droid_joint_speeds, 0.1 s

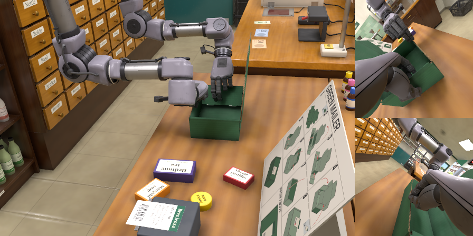R joints -1 -5 95 57 -92 -87, 361 -43 924, 0 42 -91, 0 91 42, 0, tips 15 51 120, 21 55 126, 5 49 123, -12 43 56, -28 41 51. L joints 7 -5 87 36 -89 -91, 424 114 887, 8 -8 -99, 1 100 -8, 32, tips 16 -25 124, 23 -73 125, 5 -72 124, -11 -41 63, -27 -38 57. Torso joints 641. Base. Camera 622 -1111 1504, -25 83 -49, 97 25 -6

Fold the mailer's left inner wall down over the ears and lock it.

[0.00, 0.00, 0.00, 0.00, 0.00, 0.00, 1.00, 0.000, 0.000, 0.000, 0.000, 0.000, 0.000, 0.000, 0.000, 0.000, 0.000, 0.000, 0.000, 0.000, 0.000, 0.000, 0.02, -0.04, 0.01, -0.18, -0.04, 0.06, 0.85, 0.001, -0.016, -0.006, 0.000, 0.010, -0.008, 0.000, 0.012, 0.001, 0.000, 0.000, 0.000, 0.000, 0.000, 0.000, 0.000, 0.000, 0.000, 0.00]
